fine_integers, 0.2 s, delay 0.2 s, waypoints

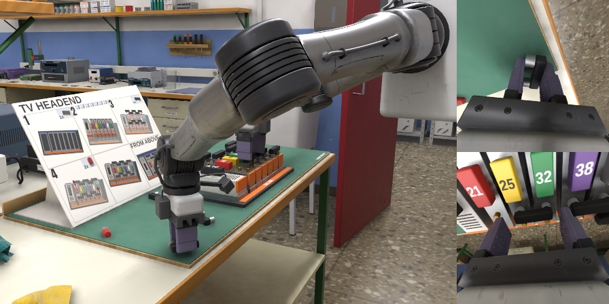R 433 21 111, 0 0 -100, 1 -100 0, 75. L 379 437 36, -1 0 -100, -79 61 1, 25. Base. Camera -74 1098 417, 46 -85 -25, -88 -47 -1
43296,2081,11098,-31403,-100,-8,7467,37897,43728,3594,13826,-28167,-71,2510,0,0,0

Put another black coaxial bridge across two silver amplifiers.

43499,2117,12523,-31136,-738,-1431,7466,38903,40674,6266,15083,-26980,-422,1512,-8,18,-5
